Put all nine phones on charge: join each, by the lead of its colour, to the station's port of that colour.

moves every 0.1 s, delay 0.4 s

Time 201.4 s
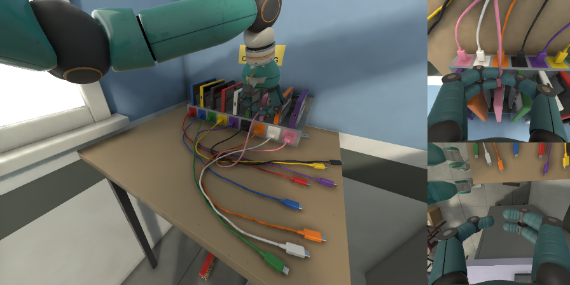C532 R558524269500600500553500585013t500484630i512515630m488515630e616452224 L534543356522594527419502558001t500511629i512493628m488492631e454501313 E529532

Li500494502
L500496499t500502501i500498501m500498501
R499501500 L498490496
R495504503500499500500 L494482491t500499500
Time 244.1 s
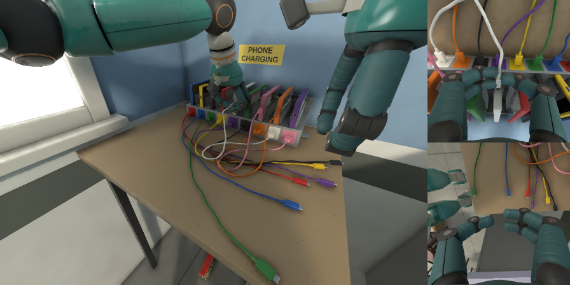C532 R535523288500600500553500585014t500484629i512515631m488515630e597473247 L514544367519593531416499554001t500510629i512493630m488490631e436496316 E529532

L502500504
L503500505501500499500
L504500506
L504500507502500499500
L504500508502500499500
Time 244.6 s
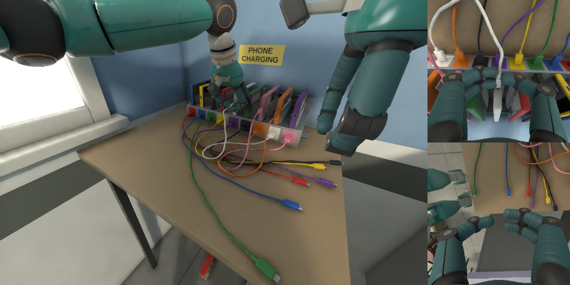C532 R535523288500600501553500585014t500484629i512515631m488515630e597473247 L514544367519593531416499554001t500510629i512493630m488490631e437496316 E529532

L505500509
L505500509501500499500
hold
hold
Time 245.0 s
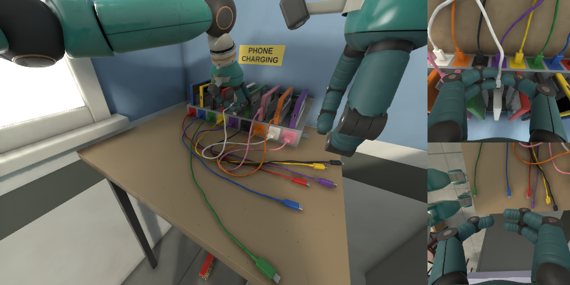C532 R535523288500600501553500585014t500484629i512515631m488515630e597473247 L514544367520592532416499554001t500510629i512493629m488490631e437496316 E529532

hold
hold
hold
hold
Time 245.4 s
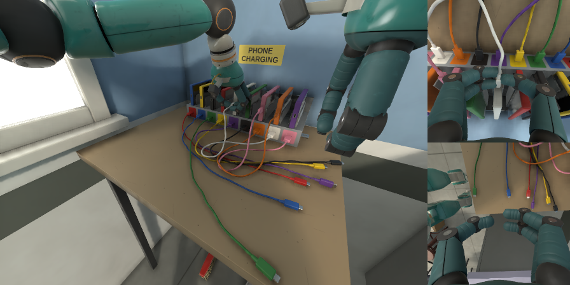C532 R535523288500600501553500585014t500484629i512515631m488515630e597473247 L515544368521592533416499554001t500510629i512493629m488490631e436496316 E529532

L502500503t500482486i500514491m500517489
L501500501t500490493i500506496m500509494
L501500500t500502499i500496500m500499499
L500500500t500507501i500492501m500494500
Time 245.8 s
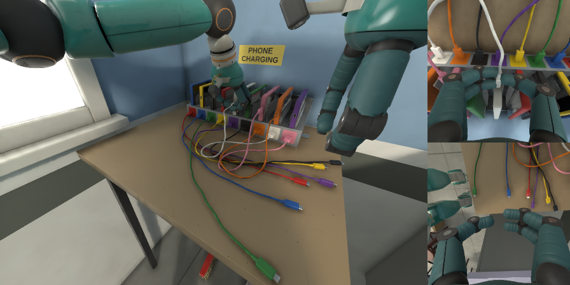C532 R535523288500600501553500585014t500484629i512515631m488515630e597473247 L515544368521592533416499554001t500510629i512493629m488490631e436496316 E529532

L500500500t500507501i500491501m500493500
Lt500506501m500494500
L500497499t500502500i500497500m500498500
L498492497
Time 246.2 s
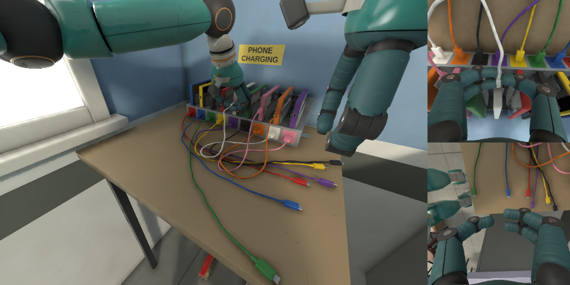C532 R535523288500600500553500585014t500484629i512515631m488515630e597473247 L515544368521592534416499554004t500511628i512491629m488490630e436496316 E529532

L495484493i500501500
L493479488500501500500t500503500i500497500m500497500
L493479481499506500500
L496481475497513500500
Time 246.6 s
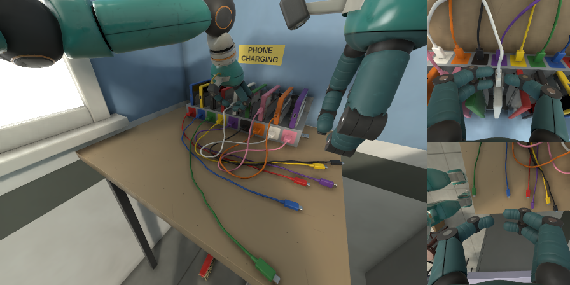C532 R535523288500600500553500585014t500484629i512515631m488515630e597473247 L515543368521592533416499554017t500517629i512484630m488484630e436496316 E529532

R495505499500501500500 L501486475496519501500
R489511499500503500500 L505491477495523501500
R479521497500505500500 L509493479495524500500
R470529496500506499500 L510494480495524500500
